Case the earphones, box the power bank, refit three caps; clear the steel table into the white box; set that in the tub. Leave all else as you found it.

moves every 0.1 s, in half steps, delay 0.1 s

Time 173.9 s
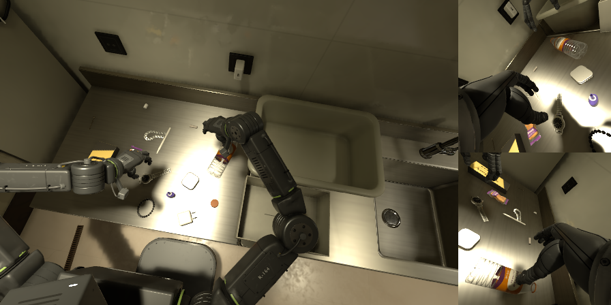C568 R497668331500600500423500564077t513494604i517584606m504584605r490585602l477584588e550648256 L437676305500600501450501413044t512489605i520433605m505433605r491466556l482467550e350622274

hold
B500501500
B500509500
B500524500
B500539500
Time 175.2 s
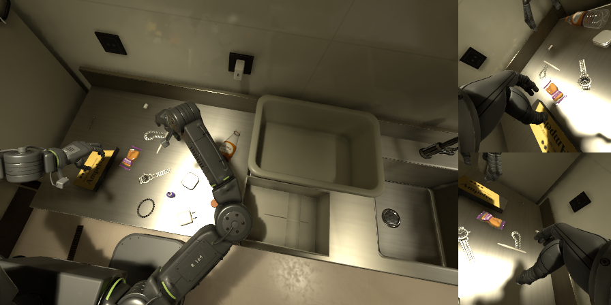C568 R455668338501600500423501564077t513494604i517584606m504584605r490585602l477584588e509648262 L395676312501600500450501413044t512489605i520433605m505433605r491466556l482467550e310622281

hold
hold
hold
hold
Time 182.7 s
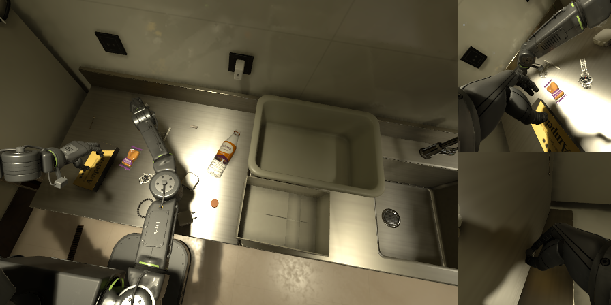C568 R416713391522568570405500530003t512528605i513549606m505537557r492533551l483533546e460673287 L396676312500600500450500413044t512489605i520433605m505433605r491466556l482467550e310622281

hold
R502496497 L501496498
R502488497m500500498r500501498l500501499e494488501 L501490498e502492501
R502478497e494476501 L501478498e501480503
R501464496e494464501 L502466497e501466503
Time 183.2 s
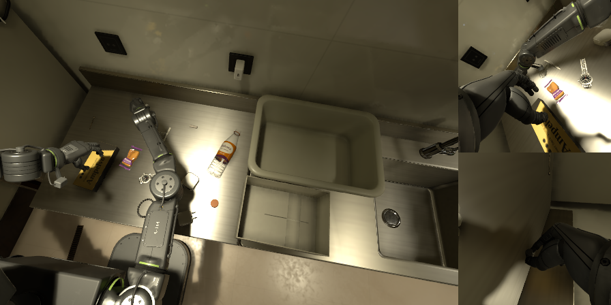C568 R416713391522568570405500530003t512527605i513549606m505537554r492534549l482533545e460673287 L396676312500600500450500413044t512489605i520433605m505433605r491466556l482467550e310622281

R501452496e496454499 L501452496e501456503
R501440496i502490497m500501499r500501499l500501499e497446501 L502440497e502448501
R501432496e497442501 L501432498e501444498
R501434496e497444501 L501436498e501444498
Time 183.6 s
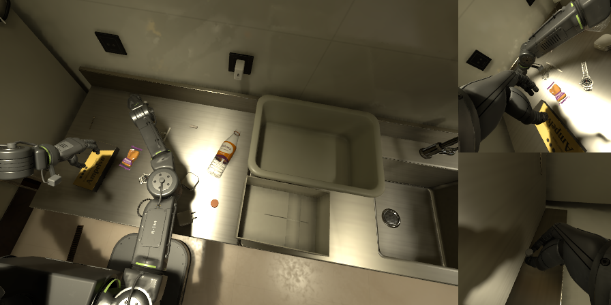C568 R416705391522568570405500530003t512527605i513549606m505538553r492535548l482534544e460663288 L396668312500600500450500413044t512489605i520433605m505433605r491466556l482467550e310613280

R501438496e497446501 L501440498e500446500
R501442496t502510497r499501499e497448501 L501444498e502448501
R501444496e497450501 L501446498e501448503
R501444496e497448501 L499444497e501448503
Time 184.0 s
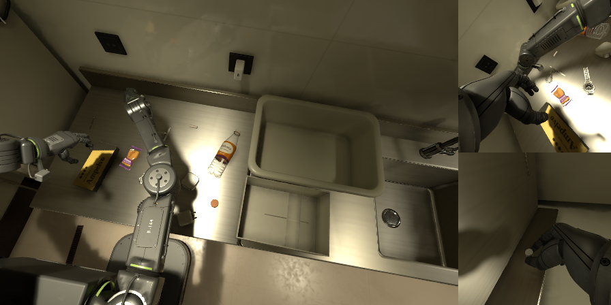C568 R416696391522568570405500530003t512527605i514549606m505538552r492535547l482535543e460656288 L396659312500600500450500413044t512489605i520433605m505433605r491466556l482467550e309606280

R502444494e496448499 L501446496e501446503
R502442494e496446499 L501444496e501444503
R501438496e496442499 L502438497e502442501
R501440496e494444501 L501440498e502444501
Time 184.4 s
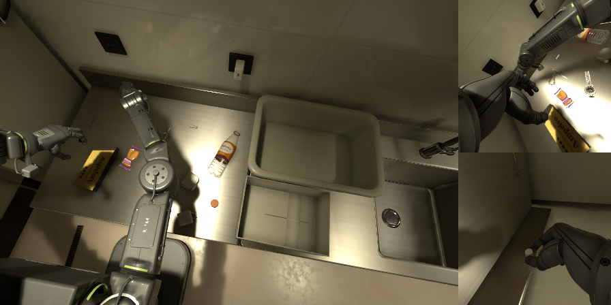C568 R416686391522568570405500530003t513527605i514549606m505538552r491536547l482535543e460645288 L396649312500600500450500413044t512489605i520433605m505433605r491466556l482467550e309595280

R501444496e494446501 L501444498e503446502
R501444496e496448499 L501446498e502446504
R501442496e496446499 L502442497e502444504
R502438494e496442499 L502440497e502442501
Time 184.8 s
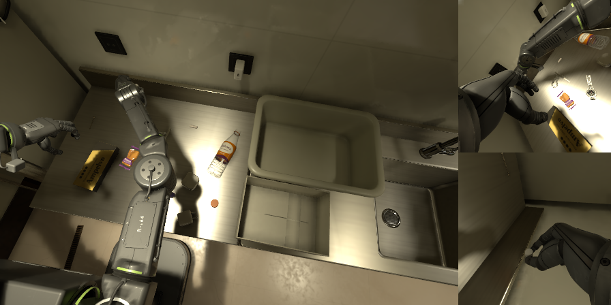C568 R416678391522568570405500530003t513527605i514549606m505538552r491536547l482535543e460638288 L396641312500600500450500413044t512489605i520433605m505433605r491466556l482467550e309588280

R503440495e496444499 L502442497e502442501
R503440495e496444499 L501442498e502444501
R501442496e494446501 L501442498e501446503
R501442496e494446501 L501442498e501446503
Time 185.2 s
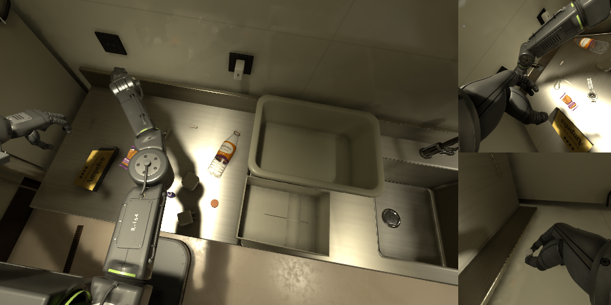C568 R416669391522568570405500530003t513527605i514549606m505538552r491536547l482535543e460629288 L396632312500600500450500413044t512489605i520433605m505433605r491466556l482467550e309579280

R501446496e494448501 L502446497e502446504
R502454494e493452500 L502456497e502448504
R502466494e493464500 L502468497e502460504
hold
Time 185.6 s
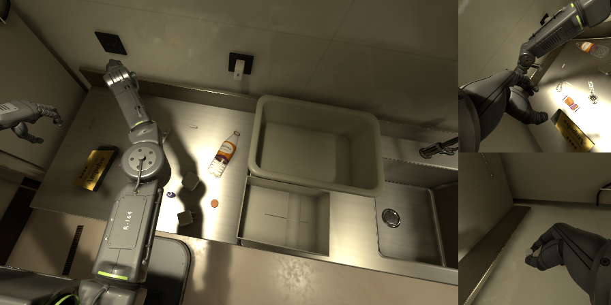C568 R416659391522568570405500530003t513527605i514549606m505538552r491536547l482535543e460618288 L396622312500600500450500413044t512489605i520433605m505433605r491466556l482467550e310568281

L501490498
hold
hold
L501496496
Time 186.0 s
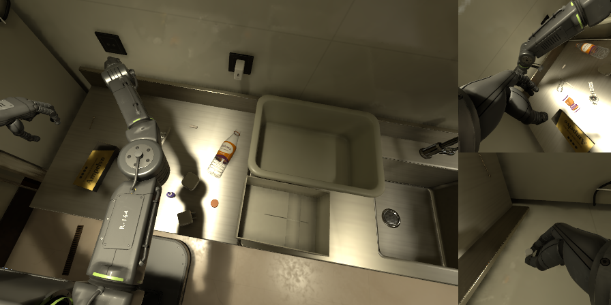C568 R416658391522568570405500530003t513527605i514549606m505538552r491536547l482535543e460617288 L396621312500600500450500413044t512489605i520433605m505433605r491466556l482467550e310567281

hold
hold
R512502472493508510500
R523508443486518522500
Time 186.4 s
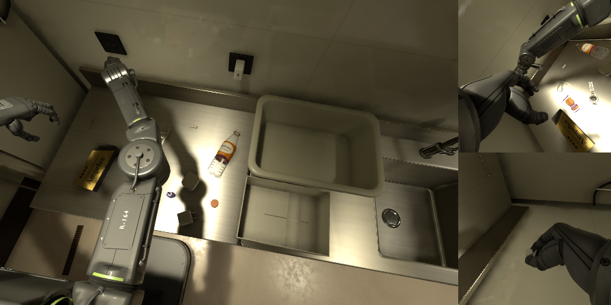C568 R416658390522568569405499531003t513527605i514549606m505538552r491536547l482535543e461617287 L396621312500600500450500413044t512489605i520433605m505433605r491466556l482467550e309567280

R538516410476528537500
R547524385469534547500
R555528371464538551500
R556528365462540554500
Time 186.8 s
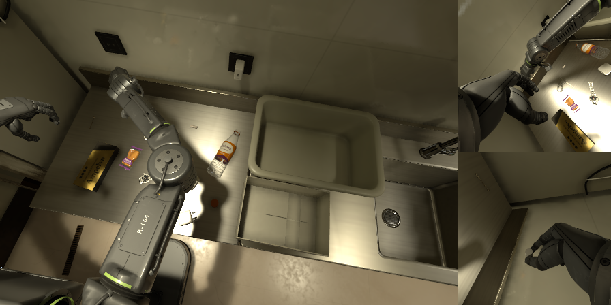C568 R422662377518580557412487545003t513527605i514549606m505538552r491536547l482535543e476617284 L396621312500600500450500413044t512489605i520433605m505433605r491466556l482467550e309567280

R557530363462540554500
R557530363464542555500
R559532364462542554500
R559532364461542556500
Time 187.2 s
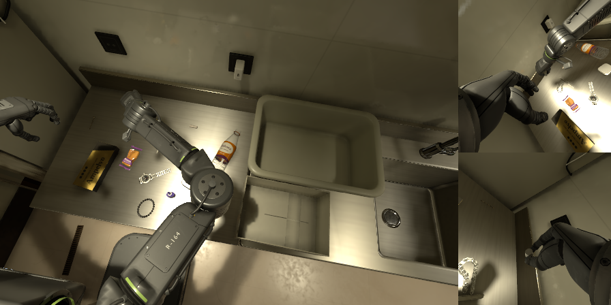C568 R431668353500594535433474570003t513527605i514549606m505538552r491536547l482535543e501625269 L396621312500600500450500413044t512489605i520433605m505433605r491466556l482467550e309567280

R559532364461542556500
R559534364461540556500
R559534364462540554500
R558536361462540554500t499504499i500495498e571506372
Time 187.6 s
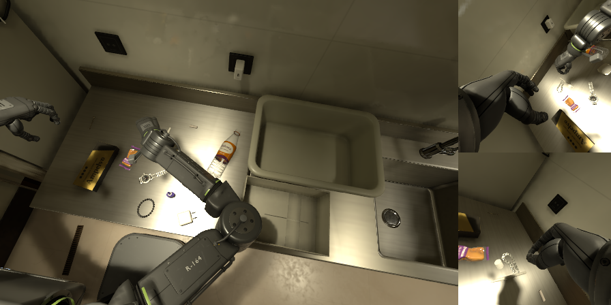C568 R439673334480596519456473586000t514533603i515543604m505538552r491536547l482535543e511631256 L396621312500600500450500413044t512489605i520433605m505433605r491466556l482467550e309567280

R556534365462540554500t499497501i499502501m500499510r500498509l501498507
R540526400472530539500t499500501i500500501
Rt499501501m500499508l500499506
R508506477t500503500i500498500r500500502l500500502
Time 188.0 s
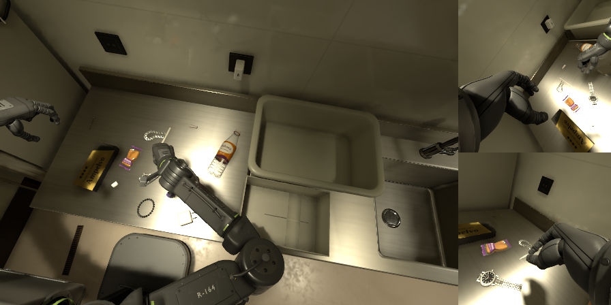C568 R447678313457590509481482597000t513532604i514544605m505537562r491534555l482533550e522631234 L396621312500600500450500413044t512489605i520433605m505433605r491466556l482467550e309567281

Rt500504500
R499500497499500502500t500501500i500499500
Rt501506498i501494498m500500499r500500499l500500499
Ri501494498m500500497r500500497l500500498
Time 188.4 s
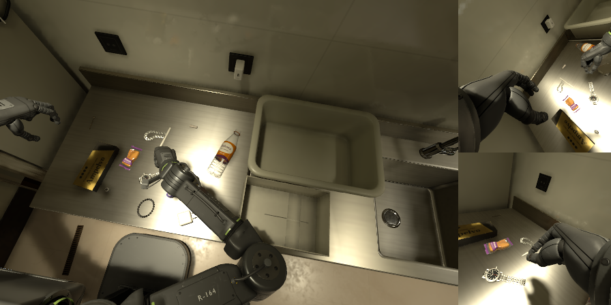C568 R447678313456589508482483597000t513533605i514544606m505536562r491534555l482533550e523631234 L396621312500600500450500413044t512489605i520433605m505433605r491466556l482467550e310567281

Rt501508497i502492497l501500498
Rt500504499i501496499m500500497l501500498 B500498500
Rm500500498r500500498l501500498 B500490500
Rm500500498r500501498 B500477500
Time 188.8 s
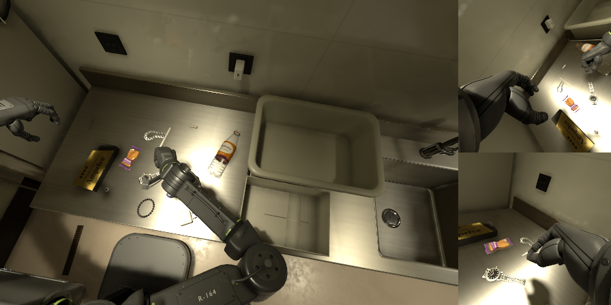C568 R448678313456590508482483597000t513534604i515543606m505536558r491534552l482533547e524631233 L397621312500600500450500413044t512489605i520433605m505433605r491466556l482467550e311567280

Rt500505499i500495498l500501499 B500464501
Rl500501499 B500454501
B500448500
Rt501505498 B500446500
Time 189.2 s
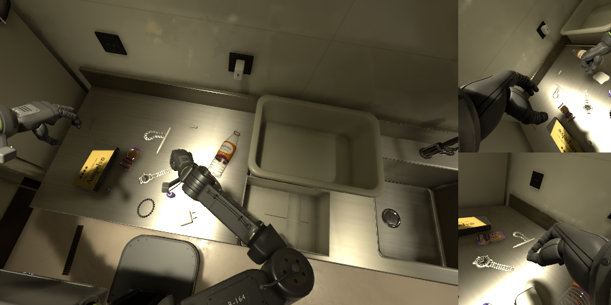C568 R468678309456589508482483597000t512534605i514543605m505536557r492535551l482534546e543631230 L417621309500600500450500413044t512489605i520433605m505433605r491466556l482467550e330566277

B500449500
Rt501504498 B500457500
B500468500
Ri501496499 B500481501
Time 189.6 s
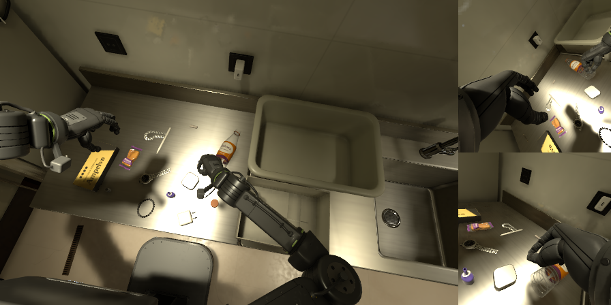C568 R486678306455589508482483597000t512534604i514543605m505536557r492535551l482534546e559631228 L435621306500600500451500413044t512489605i520433605m505433605r491466556l482467550e345567275

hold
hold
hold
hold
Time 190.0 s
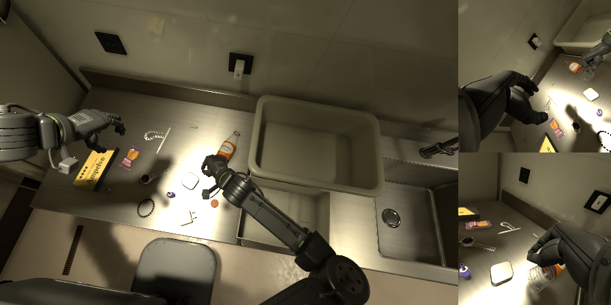C568 R487678306456589507482483597000t512534604i515543605m505536557r492535551l482534546e563631227 L435621306500600500451500413044t512489605i520433605m505433605r491466556l482467550e349567273

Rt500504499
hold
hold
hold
